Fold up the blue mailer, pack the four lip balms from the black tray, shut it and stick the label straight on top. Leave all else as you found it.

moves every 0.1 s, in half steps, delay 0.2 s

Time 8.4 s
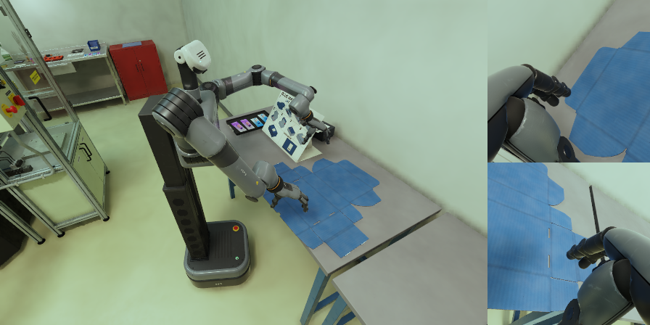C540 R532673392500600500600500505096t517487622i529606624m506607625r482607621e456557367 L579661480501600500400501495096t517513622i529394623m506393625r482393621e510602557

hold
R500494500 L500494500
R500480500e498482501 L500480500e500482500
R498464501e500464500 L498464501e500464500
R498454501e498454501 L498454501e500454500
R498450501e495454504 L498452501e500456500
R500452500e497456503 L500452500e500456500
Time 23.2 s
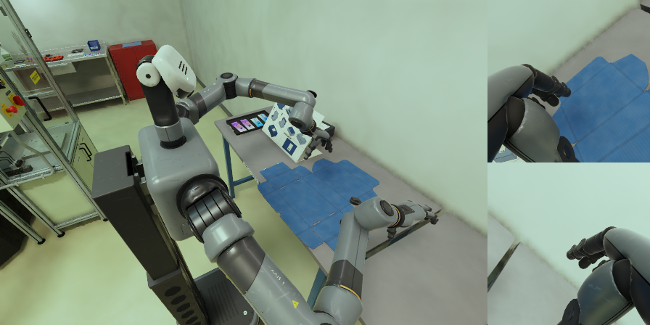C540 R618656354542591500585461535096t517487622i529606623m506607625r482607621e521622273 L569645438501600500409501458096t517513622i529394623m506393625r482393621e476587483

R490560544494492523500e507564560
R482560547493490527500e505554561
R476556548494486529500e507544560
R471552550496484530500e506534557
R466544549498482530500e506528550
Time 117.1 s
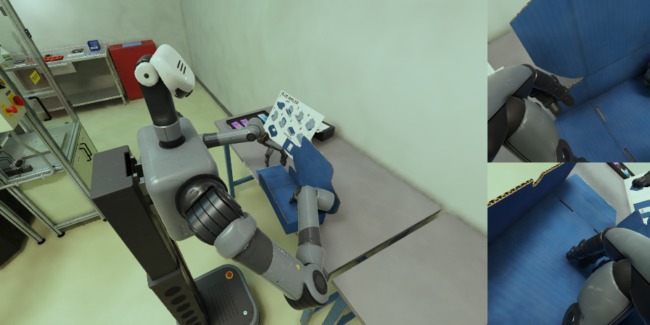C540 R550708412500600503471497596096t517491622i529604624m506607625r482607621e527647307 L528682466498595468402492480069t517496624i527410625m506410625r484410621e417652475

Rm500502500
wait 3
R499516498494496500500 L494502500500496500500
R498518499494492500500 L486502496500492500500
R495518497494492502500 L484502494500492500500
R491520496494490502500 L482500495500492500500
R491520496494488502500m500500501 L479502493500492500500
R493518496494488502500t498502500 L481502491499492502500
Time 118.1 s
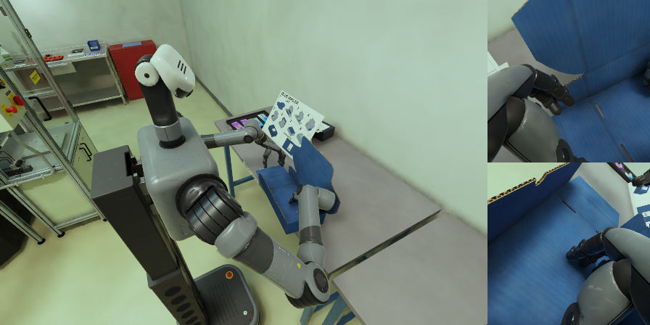C540 R550708412501600503466498594096t518490622i529604624m506608624r482607621e528647308 L525682465500595468404492475069t517496624i527410625m506410625r484410621e413652473

R493518496494488502500 L483502490499490502500
R493518496494488502500m500497501 L481502491500490500500
R490518494494488502500t497502500 L481502491500492500500
R490518494494488502500m500496501 L481502491500492500500
R493518496494490502500m500495502 L490502494500494500500
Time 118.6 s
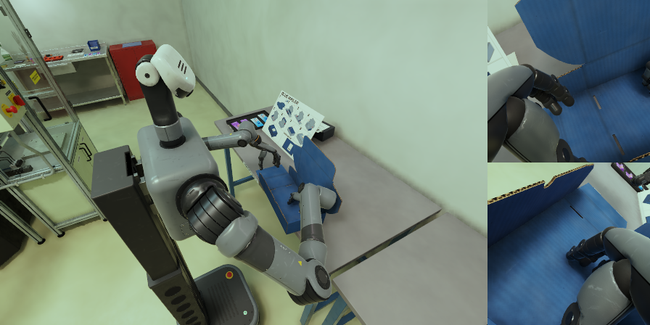C540 R550708412501600503458498591096t519490622i529604624m506610624r482607621e529646309 L519682462503595468406492466069t517496624i527410625m506410625r484410621e407653470

hold
Rm500494502 L502500501
Rt498502500m500494502
Rm500493502
hold
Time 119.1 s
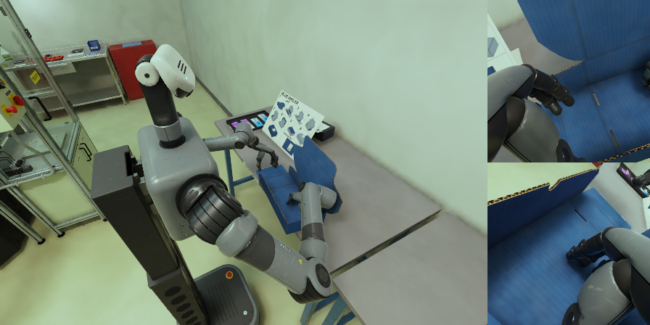C540 R549708412500600502455498589096t518490622i529604624m506610624r482607621e529646310 L517682461504595468407492463069t517496624i527410625m506410625r484410621e404654468

hold
Rm500492502
hold
Rm500491502
Rm500491503
hold
Rm500491503
Rm500491502
hold
Rt500501501m500490502
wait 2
Rt501502500
hold
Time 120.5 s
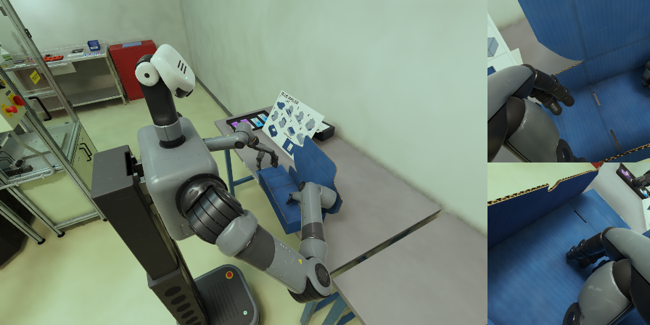C540 R549708412500600503455497589096t516491622i529604624m506607625r482607621e529646310 L517682461504595468407492463069t517496624i527410625m506410625r484410621e404654468

hold
hold
Rm500490502
Rt501501501
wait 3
Rt502502500
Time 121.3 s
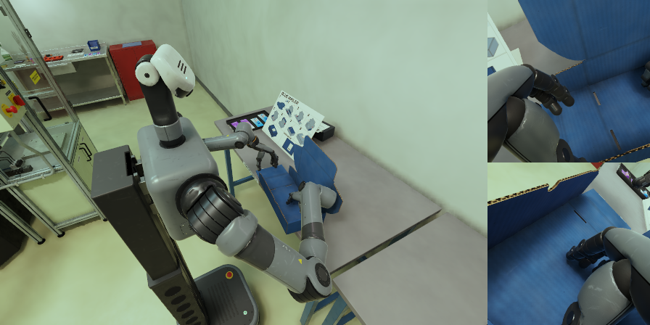C540 R549708412500600503454497589096t517490622i529604624m506607625r482607621e529646310 L517682461504595468407492463069t517496624i527410625m506410625r484410621e404654468

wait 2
R497514490m500490502 L521508531510510506500
R497508490 L543514563520518511500
R500502494t500499501 L550514575524522512500
R501498496t499496500 L548514574524522510500
R500492494m500493501 L546514574524522510500
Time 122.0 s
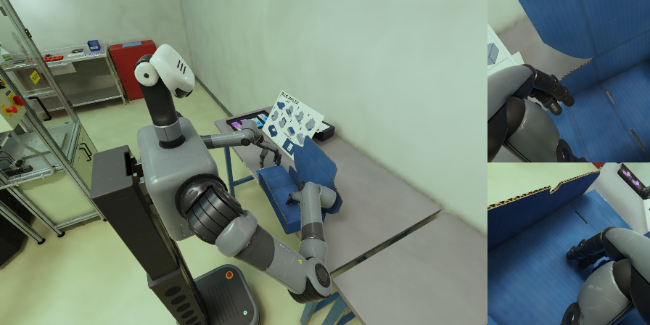C540 R548708412500600502454498589096t519492622i529604624m506606625r482607621e529646310 L523684470497597478405490471069t517496624i527410625m506410625r484410621e410652473

R499490496t499497499m500497500 L546516568524520510500
R499492498m500505499 L548536553516514506500
R500496500m500508499 L548560536507506502500
Rm500507499 L540568522
Rm500504499 L530566512501500498500
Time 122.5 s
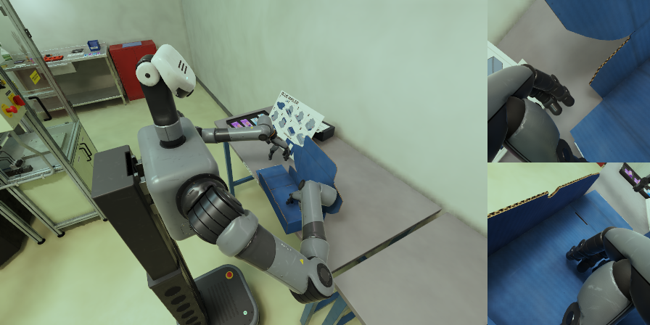C540 R548706411500600500454500589096t517487622i529604624m506601626r482607621e530645309 L536692488486599497402485486069t517496624i527410625m506410625r484410621e428646481

L514560504
L497550497
L481528493
L470510488500496500500
R500500500 L461506486501492502500
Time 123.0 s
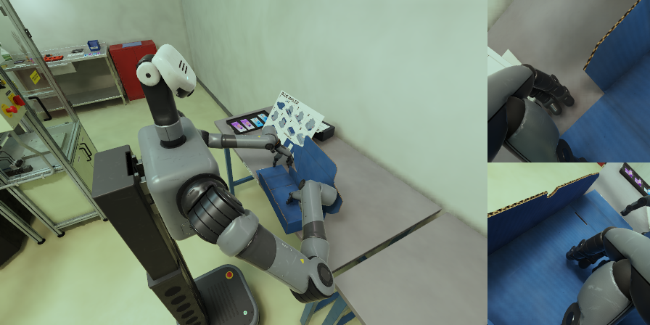C540 R549706411500600500454500589096t517487622i529604624m506607625r482607621e530645309 L541707491487599498402486486069t517496624i527410625m506410624r484410621e435650477

L459506487501488502500
L459506487499486502500
L459506487499486502500
L458506485499486502500
L463504486499488502500m500502501
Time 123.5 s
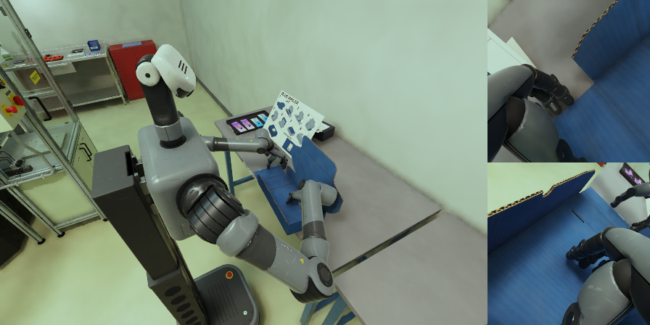C540 R549706411500600500454500589096t517487621i529604624m506607625r482607621e530645309 L532707488488599497404487477071t517496624i528409625m506409624r484410621e425652476

L488492495499492502500i500502500
L515476502
L529444498i500501500
L528426488m500499499
L516446489i500499500
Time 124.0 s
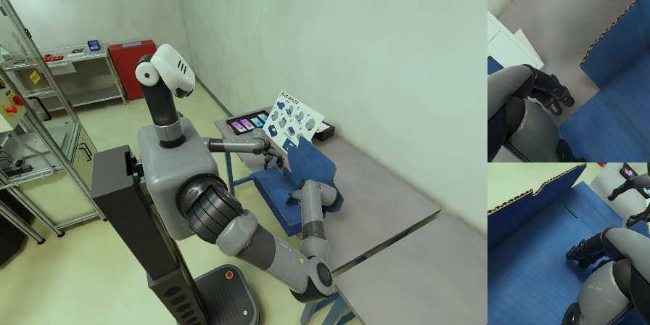C540 R548706411500600500454500589096t517487621i529604624m506607625r482607621e530645309 L529703486487599496406487470069t517496624i527411625m506411625r484410621e421653475

hold
hold
L501500502
hold
hold
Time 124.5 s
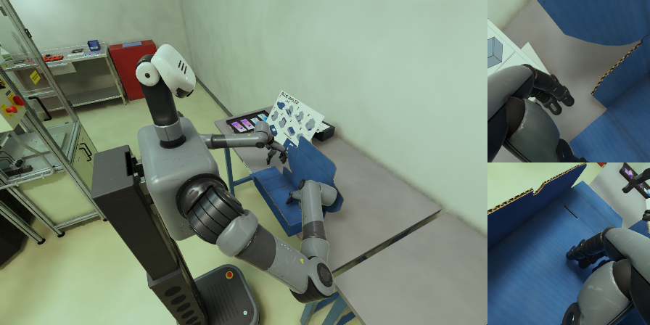C540 R548706411500600500454500589096t517487621i529604624m506607625r482607621e530645309 L531694484487599496406486470070t517496624i527410625m506410624r484410621e425651477

hold
hold
hold
hold
hold
hold
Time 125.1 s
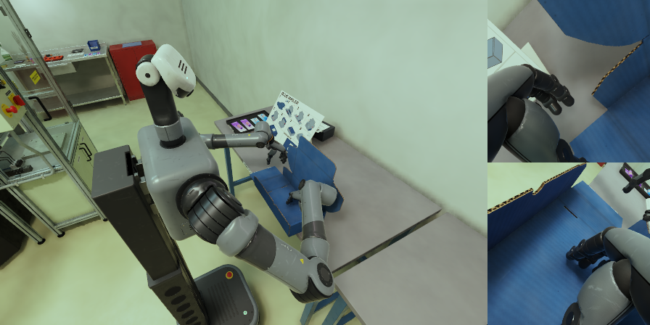C540 R548706411500600500454500589096t517487621i529604624m506607625r482607621e530645309 L532694485487599496406486470070t517496624i528410625m506410624r484410621e425651477

hold
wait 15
R501506498500504500500 L509504487487494498500i500501500m500501500r500501500
R501512496500506500500 L520510476472488496500t500497500i500503500r500502500
R503514495500508500500 L525512470467488495500t500499500i500502500m500502500
R503514495500508500500 L525510472467488493500t500494500i500504500m500502500r500502500
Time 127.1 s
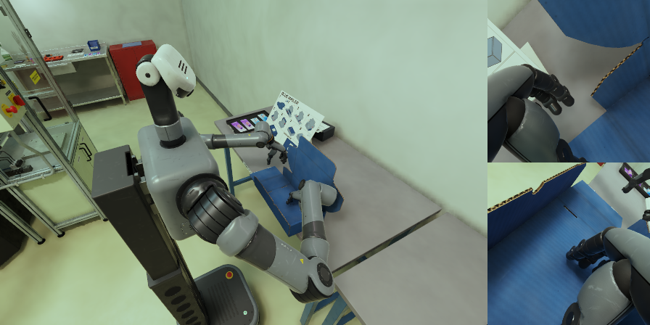C540 R549706411500600500455500589096t517487621i529604624m506607625r482607621e530645309 L532694483488599492406486469070t517496624i527410625m506410624r484410621e425651476

R502516493500508500500 L523512473467486493500t500499500i500501500
R505520495498508499500 L521512473469486494500t500495500i500503500m500502500
R505518496 L514508484482492497500t500502500i500499500m500501500
R505518496496502499500m500497502 L508506498494498500500
Ri500502499m500496502
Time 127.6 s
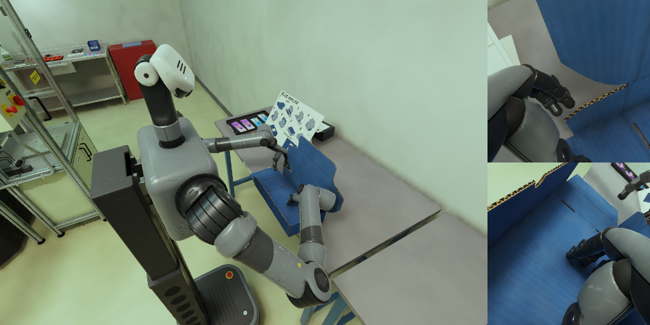C540 R549708410500600502461498592096t517487621i529604624m506609623r482607621e528646307 L539697474496592461409480463063t517492624i527414625m506412624r484412621e429656471

hold
Rt500501500m500496502 L502500501
Ri500503499m500495503
Ri500504499
Rm500494503
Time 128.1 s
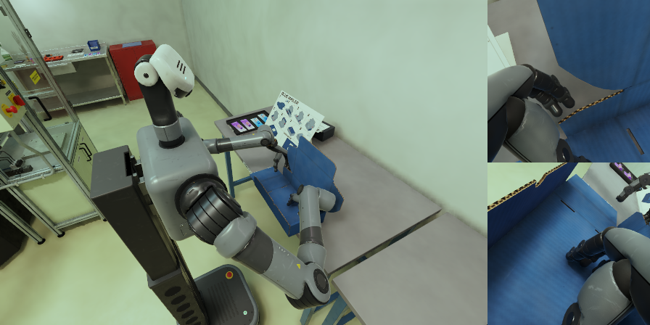C540 R549708410500600503461497592096t517487621i529603624m506609623r482607621e528646307 L539697473497591458410479462064t517494624i527413625m506413624r484412621e430656471

Rt501502500
Ri500499500m500493502
Rt501504501i500499500
Rm500492502
Rt501506502
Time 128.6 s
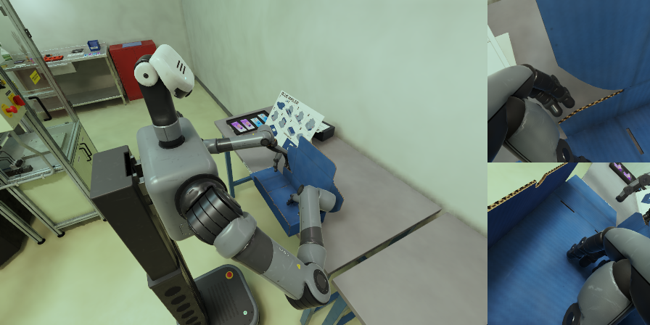C540 R549708410500600503461497592096t517487621i529606623m506609624r482607621e528646307 L539697473497591458410479462064t517494624i527413625m506413624r484412621e430656471

Rm500492502
Rm500491502
Rt501505501
hold
Rm500490502
hold
Rt500503500
hold
Rm500489502
Rm500489503
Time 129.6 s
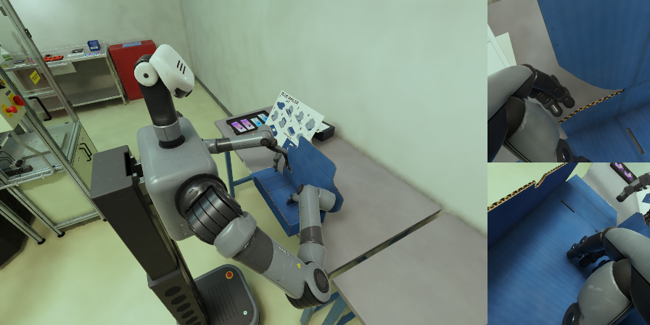C540 R549708410500600503461497592096t517490621i529606623m506608624r482607621e528646307 L539697473497591458410479462064t517494624i527413625m506413624r484412621e430656471

hold
hold
hold
Rm500489502
hold
hold
Rm500488502
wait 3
L479506483501500498500
L455508465
Rt500502501 L448506455503500495500
Rm500488502 L452502449505502495500
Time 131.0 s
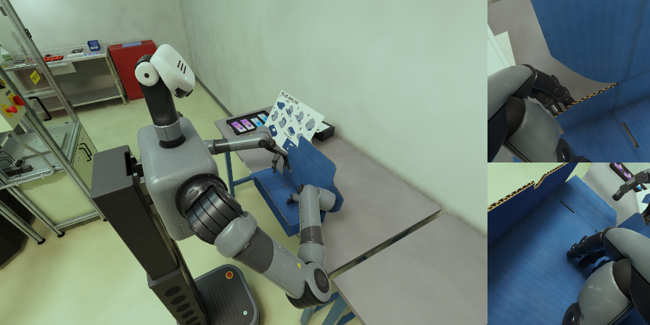C540 R548708410500600503460497592096t518490621i529606623m506607625r482607621e528646307 L536698471498591459409480462065t517494624i527413625m506413624r484412621e427657470

L466500439507504496500
L483500432512506497500
L503502429516510498500
L520504430520514498500i500503500
Rm500489502 L537504440526514495500
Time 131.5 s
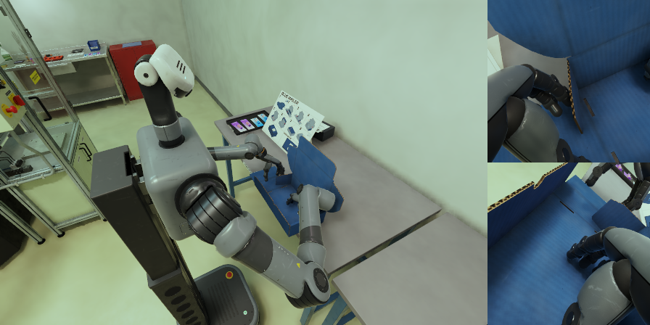C540 R548708411500600503461497592096t517490622i529606623m506607624r482607621e528646307 L526698455501594467408488464065t517494624i527411625m506413624r484412621e413660463

L550506448529514492500
L556510461532512487500
L554512476529508485500
L534508488518504491500i500499500m500499500
L510502497503502497500
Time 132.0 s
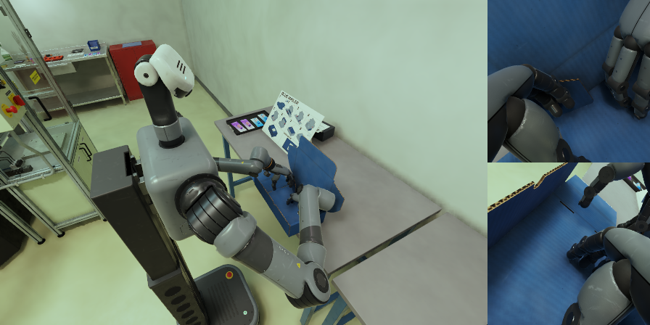C540 R548708411500600503461497592096t517490622i529606623m506607624r482607621e528646307 L536699442507599492404505473064t517494624i527414625m506413624r484412621e421664459

L482498509485498506500i500499500
L459496524473494514500m500498500
Rm500489502 L452494536469490515500
Rt500503500 L453492547468488513500e460480526
L456486564469486509500
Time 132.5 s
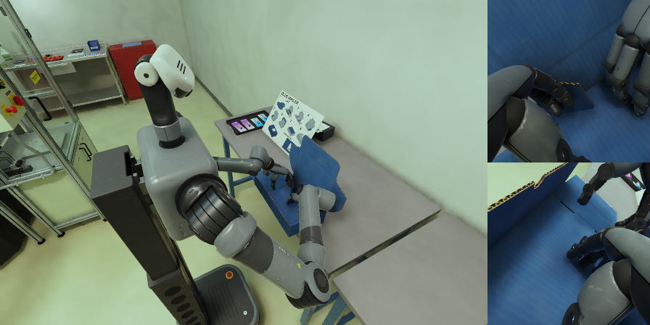C540 R549708411500600503461497592096t518490622i529606623m506607624r482607621e528646307 L533699444504599484404499471065t517494624i527413625m506412624r484412621e420664459

Rt500503501 L461482574473484506500
Rm500489502 L478486548485488504500
L494496516
hold
L506502500500500500500
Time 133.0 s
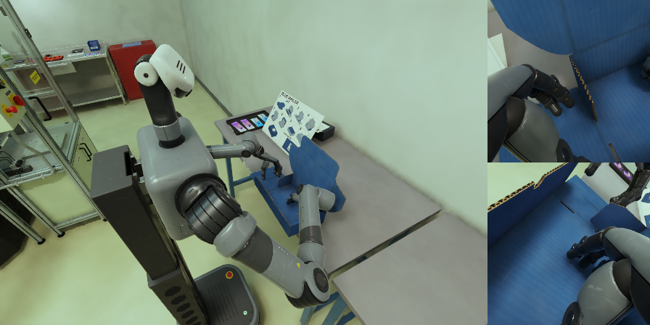C540 R549708411500600503461497592096t517490622i529606623m506606624r482607621e528646307 L522695457502593463409487462065t517494624i527413625m506412624r484412621e410659464

hold
Rt500502500m500490503
hold
L498498501502508493500
L490494503503520482500
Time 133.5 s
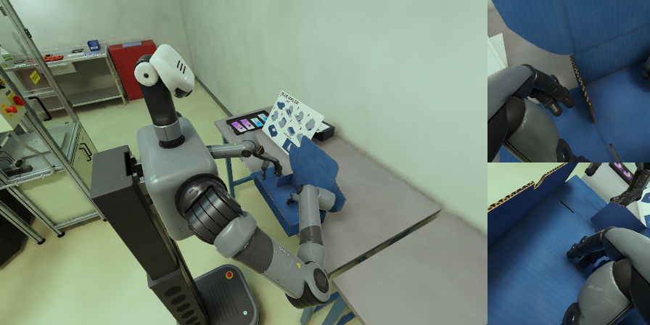C540 R549708411500600503461497592096t517490622i529606623m506607625r482607621e528646307 L523695457502593463409487462065t517494624i527413625m506412624r484412621e410658464

Rt500502501 L485494506504524476500
Rm500489502 L484494509503526474500
R505520495 L483492507503526474500
L485492506503526474500
Rt499502500 L485492506501526475500
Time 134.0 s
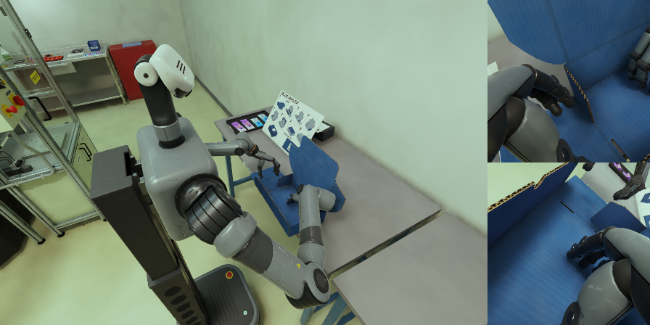C540 R549708411500600503461497592096t517490622i529606623m506607625r482607621e528646307 L519693459512593465402506481065t517494624i527413625m506412624r484412621e401654466

L486492508501524475500
L486494508503524474500
Rm500491501 L485494506503526474500
Rt500502500 L485494506504526476500e487476514
L488494508504526476500e493498496
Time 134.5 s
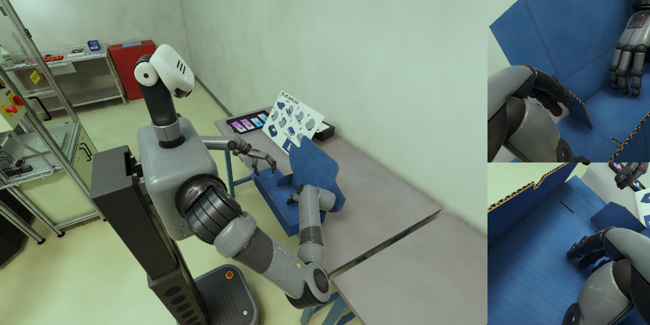C540 R549708411500600503461497592096t517490622i529606623m506607625r482607621e528646307 L515690460527589463405531505065t517494624i527413625m506412624r484412621e392644471

Rt500503501 L487494506503526474500
L487494506503526474500
L487492506503528474500
L487492506503528474500
Rt500502500 L487492506503526474500
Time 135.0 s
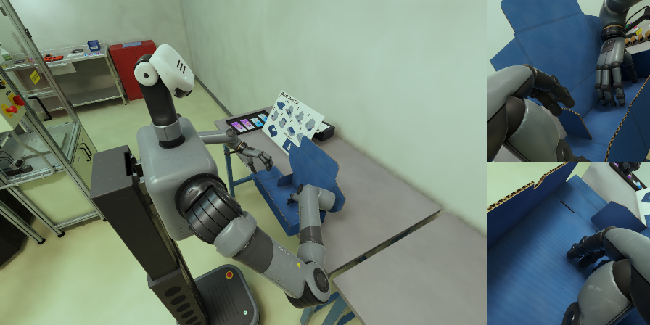C540 R549708411500600503461498592096t517490622i529606623m506607624r482607621e528646307 L510688462539582459420552529065t517494624i527413625m506412624r484412621e389644470

L487494506504526476500
L488494508504526476500
Rt500503501m500491503 L488494508502526477500
L473510487501520483500
L455530459500510492500
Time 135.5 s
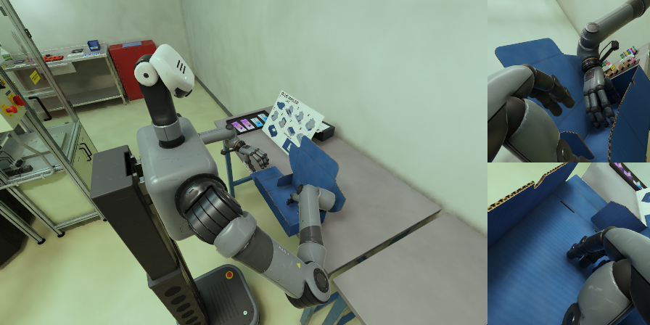C540 R549708411500600503461498592096t517490622i529606623m506607624r482607621e528646307 L506685463547573451445568548065t517494624i527413625m506412624r484412621e393650465

L473536435
Rt500502500 L513532421e492510479
L529520442
L519508478
Rt500502501m500490502
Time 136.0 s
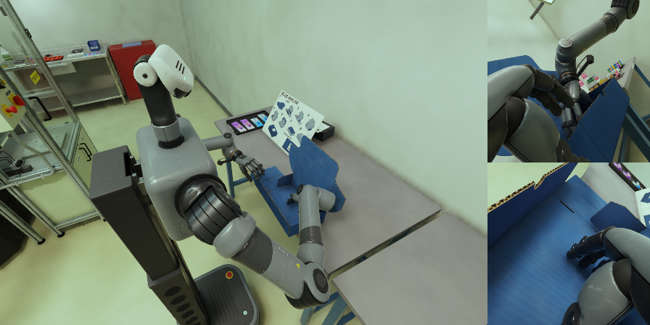C540 R549708410500600503461497592096t517491622i529606623m506607625r482607621e528646307 L501691448548570447453571552065t517494624i527413625m506412624r484412621e390653459

hold
hold
Rm500491501
Rt500502500 L520500503501502502500
L546500510
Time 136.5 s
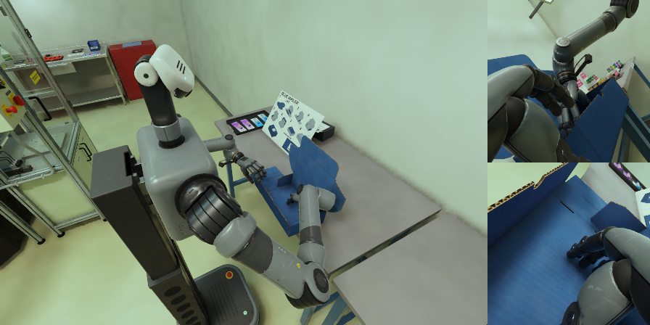C540 R549708411500600503461497592096t517491622i529606623m506607625r482607621e528647307 L502692447548570448452571552065t517494624i527413625m506412624r484412621e390654458

L565500511500506500500
Rm500491502 L572498505500512500500
L569498493500518500500
L564498476502522499500
L553498460502524499500
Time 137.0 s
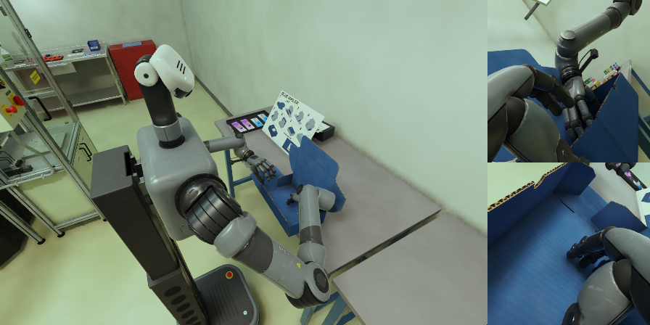C540 R549708411500600503461498592096t517490622i529606623m506607624r482607621e528646307 L516691448544570444456571555066t518495624i527413625m506412624r484412621e403657463

L541500447500526500500t499498499
L524502439500528500500
L509502437500528500500
L491502438500526500500t499497500e523500502
Rm500491503 L475504441500526500500
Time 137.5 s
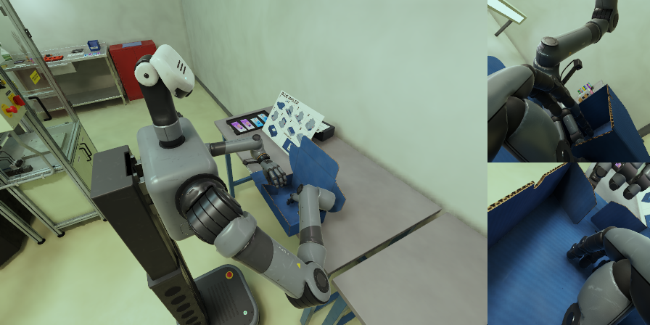C540 R549708411500600503461497592096t517490622i529606623m506607624r482607621e528646307 L525691434529571435472571565066t517495623i527413625m506412624r484412621e422659466

L476504459500520500500t500498501
L489502482
L510500514499494502500
L530500546499480502500
L532500568500470500500t501500500
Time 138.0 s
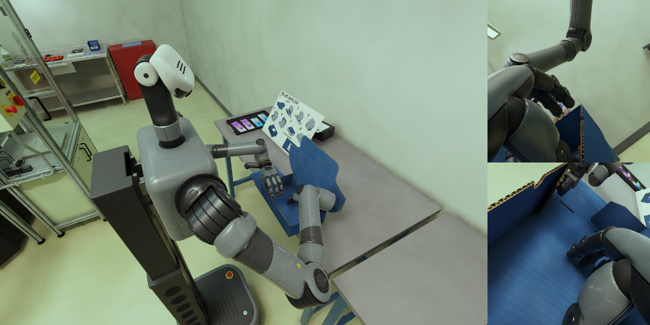C540 R549708410500600503461497592096t517491622i529606623m506607625r482607621e528646307 L520691424518571432482571569064t516493624i527413625m506412624r484412621e425660466

Rt501501500 L516500579500468500500
L494500581500470500500t501501500
L472502579500470500500
Rm500491502 L471502560500478500500
L487502529500490500500t500501500
